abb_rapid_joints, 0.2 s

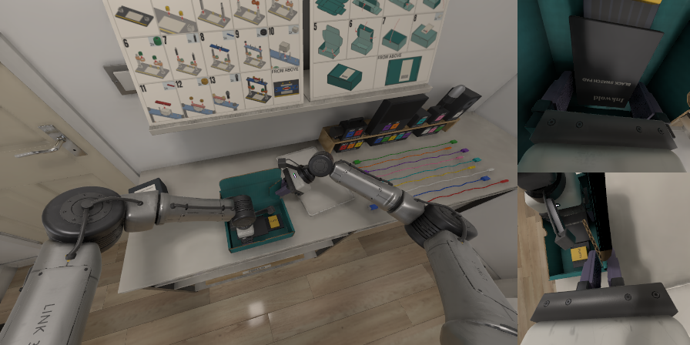R joints 51 48 -58 100 99 -64 -52, 522 -168 123, 2 71 -71, 100 -3 1, 13. L joints 88 7 -122 95 85 -58 -2, 447 -18 15, 0 0 -100, -100 3 0, 90. Torso joints 390. Base. Head -14 54. Camera 232 -17 670, 57 -14 -81, -24 -97 0
T_ROB_R: MoveAbsJ [50.6,47.9,-57.7,99.7,99.0,-64.0,-51.7], vmax, fine, tool0;
T_ROB_R: g_MoveTo 13.3;
T_ROB_L: MoveAbsJ [88.5,7.3,-122.0,95.3,84.9,-58.2,-1.8], vmax, fine, tool0;
T_ROB_L: g_MoveTo 90.2;
Set_torso [390.0];
Set_base [0.0,0.0,0.0];
Set_head [-13.9,54.1];

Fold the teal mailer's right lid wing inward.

T_ROB_R: MoveAbsJ [50.4,48.3,-57.6,100.2,99.0,-63.8,-51.6], vmax, fine, tool0;
T_ROB_R: g_MoveTo 53.3;
T_ROB_L: MoveAbsJ [87.5,6.9,-122.5,95.0,84.1,-57.6,-1.7], vmax, fine, tool0;
T_ROB_L: g_MoveTo 90.4;
Set_torso [389.1];
